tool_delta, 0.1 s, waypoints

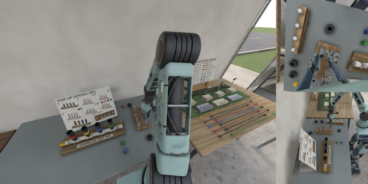R 73 634 467, 0 100 0, -68 0 -73, 30. Base. Camera 754, 0 62 78, 100 0 0

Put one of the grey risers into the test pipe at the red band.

R500500500500500501482 B500500500
